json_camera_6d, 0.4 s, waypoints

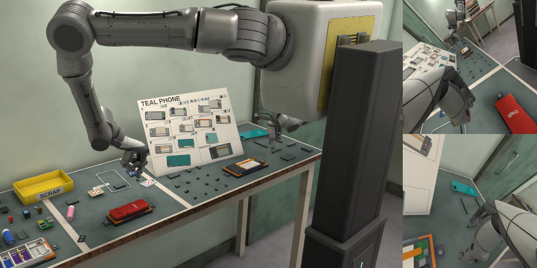R 295 49 1628, -1 93 37, 14 -36 92, 48, tips 11 6 134, 16 95 135, 7 47 80, -11 43 71. L -210 134 1277, -1 93 37, -77 23 -59, 0, tips 22 -48 87, 19 -51 134, 7 -47 80, -11 -44 71. Base. Camera 697, 2 -93 -37
{"right": {"position": [0.295, 0.049, 1.628], "rotation": [-0.990, -0.062, 0.126, 0.140, -0.360, 0.922], "gripper": 0.048, "thumb": [0.011, 0.006, 0.134], "index": [0.016, 0.095, 0.135], "middle": [0.007, 0.047, 0.080], "ring": [-0.011, 0.043, 0.071]}, "left": {"position": [-0.210, 0.134, 1.277], "rotation": [0.633, 0.294, -0.716, -0.774, 0.225, -0.591], "gripper": 0.000, "thumb": [0.022, -0.048, 0.087], "index": [0.019, -0.051, 0.134], "middle": [0.007, -0.047, 0.080], "ring": [-0.011, -0.044, 0.071]}, "base": [0.000, 0.000, 0.000]}

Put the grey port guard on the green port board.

{"right": {"position": [0.376, 0.020, 1.698], "rotation": [-0.828, -0.220, 0.516, 0.561, -0.303, 0.770], "gripper": 0.048, "thumb": [0.011, 0.006, 0.134], "index": [0.016, 0.095, 0.135], "middle": [0.007, 0.047, 0.080], "ring": [-0.011, 0.043, 0.071]}, "left": {"position": [-0.210, 0.134, 1.277], "rotation": [0.633, 0.294, -0.717, -0.774, 0.226, -0.591], "gripper": 0.000, "thumb": [0.023, -0.048, 0.087], "index": [0.019, -0.051, 0.135], "middle": [0.007, -0.047, 0.080], "ring": [-0.011, -0.043, 0.071]}, "base": [0.000, 0.000, 0.000]}
